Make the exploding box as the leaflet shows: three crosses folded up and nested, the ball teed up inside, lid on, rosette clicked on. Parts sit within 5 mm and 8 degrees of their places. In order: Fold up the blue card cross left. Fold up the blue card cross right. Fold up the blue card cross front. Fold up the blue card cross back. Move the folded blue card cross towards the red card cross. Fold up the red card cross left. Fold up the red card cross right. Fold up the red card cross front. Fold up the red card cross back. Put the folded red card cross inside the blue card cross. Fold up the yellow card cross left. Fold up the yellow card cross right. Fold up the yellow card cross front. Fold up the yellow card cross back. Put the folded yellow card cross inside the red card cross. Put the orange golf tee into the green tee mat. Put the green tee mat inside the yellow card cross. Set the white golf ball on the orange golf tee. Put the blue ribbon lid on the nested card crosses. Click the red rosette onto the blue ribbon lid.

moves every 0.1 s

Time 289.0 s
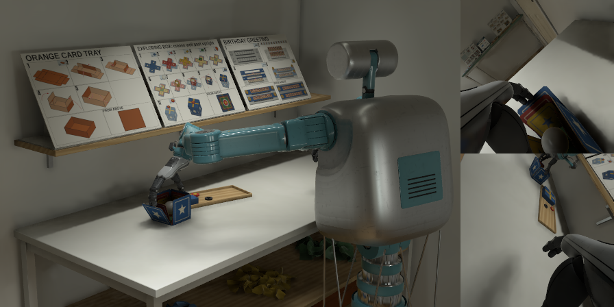C513 R598653866503598518401505486096t515473614i521621615m504621615e673650865 L451665780500600500559501581096t516525615i521382616m504380617e484610731

L498497498
L499497498i500501501
L500497499
L500497500t500498501i500501501
L500497500t500497501i500502501m500502501
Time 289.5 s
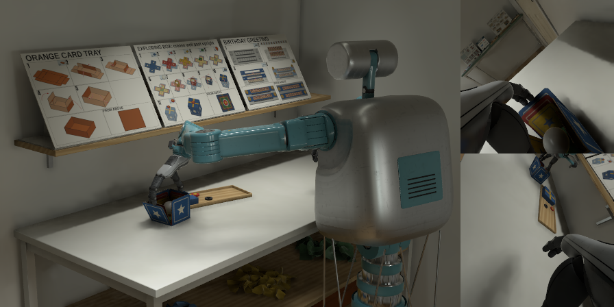C513 R598653866503598518401505486096t515473614i521621615m504621615e673650865 L450663779500600500559500581096t515520618i521385618m504383618e484609730

L500498500t500496502i500503502
Lt500495502i500504502m500503502
L500499500t500495503i500504502m500503502
Lt500494503i500504502m500503502
Lt500493503i500504502m500503502
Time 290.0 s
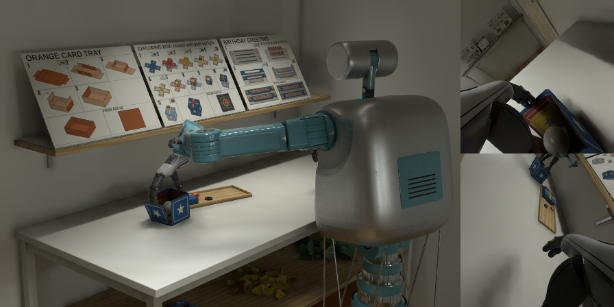C513 R598653866503598518401505486096t515473614i521621615m504621615e673650865 L450662780500600500559500581096t515515621i521391621m504386620e484609730

Lt500492502i500504502m500504501
Lt500491502i500506502m500506502
Lt500491502i500506502m500506502
Lt500490502i500507502m500505502
Lt500491502i500507502m500505502
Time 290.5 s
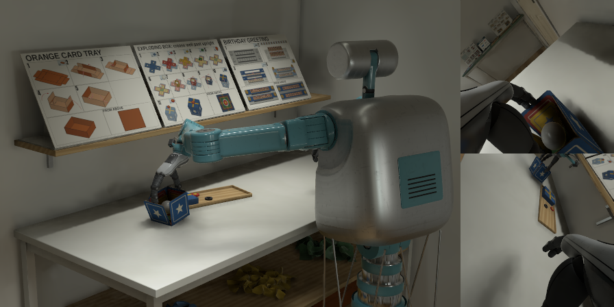C513 R598653866503598518401505486096t515473614i521621615m504621615e673650865 L450662779499600500559500581096t515506623i521395623m504391622e484609730

Lt500490502i500507502m500505502
Lt500490502i500509503m500508503
Lt501485504i500512505m500510504
Lt501486503i500513504m500510503
Lt501486502
